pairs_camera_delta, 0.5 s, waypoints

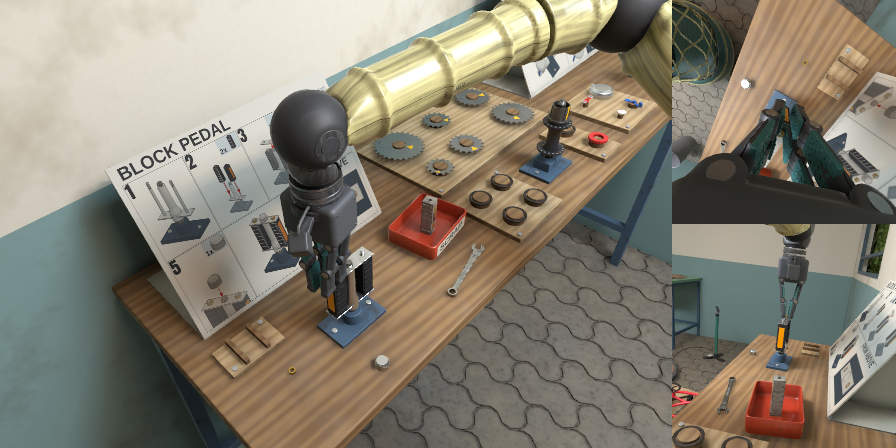R -13 70 705, 7 75 66, -84 -32 44, 10. Camera 667, -6 -75 -66

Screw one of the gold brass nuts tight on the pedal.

position x=-7 y=-10 z=+13 rotation rx=+4.2 ry=+46.3 rz=+41.5 grip=-4
